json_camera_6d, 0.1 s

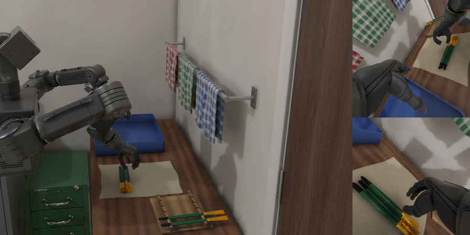R -180 187 1626, 4 94 34, 97 -11 22, 21, tips 12 22 105, 20 56 105, 6 56 106, -9 34 56, -18 33 50. L -257 -1 1805, -2 94 33, -94 -13 30, 81, tips 13 10 103, 18 -89 104, 3 -90 105, -11 -90 102, -24 -88 86. Base. Camera 781, 2 -94 -33
{"right": {"position": [-0.180, 0.187, 1.626], "rotation": [-0.243, -0.319, 0.916, 0.969, -0.114, 0.218], "gripper": 0.021, "thumb": [0.012, 0.022, 0.105], "index": [0.020, 0.056, 0.105], "middle": [0.006, 0.056, 0.106], "ring": [-0.009, 0.034, 0.056], "little": [-0.018, 0.033, 0.050]}, "left": {"position": [-0.257, -0.001, 1.805], "rotation": [-0.329, 0.303, -0.894, -0.944, -0.128, 0.304], "gripper": 0.081, "thumb": [0.013, 0.010, 0.103], "index": [0.018, -0.089, 0.104], "middle": [0.003, -0.090, 0.105], "ring": [-0.011, -0.090, 0.102], "little": [-0.024, -0.088, 0.086]}, "base": [0.000, 0.000, 0.000]}

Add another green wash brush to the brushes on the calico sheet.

{"right": {"position": [-0.166, 0.182, 1.609], "rotation": [-0.345, -0.312, 0.885, 0.939, -0.105, 0.329], "gripper": 0.023, "thumb": [0.012, 0.022, 0.105], "index": [0.020, 0.056, 0.105], "middle": [0.005, 0.057, 0.106], "ring": [-0.009, 0.034, 0.056], "little": [-0.018, 0.033, 0.050]}, "left": {"position": [-0.258, -0.001, 1.805], "rotation": [-0.329, 0.304, -0.894, -0.944, -0.128, 0.304], "gripper": 0.081, "thumb": [0.013, 0.010, 0.103], "index": [0.018, -0.089, 0.104], "middle": [0.003, -0.090, 0.105], "ring": [-0.011, -0.090, 0.102], "little": [-0.024, -0.088, 0.086]}, "base": [0.000, 0.000, 0.000]}
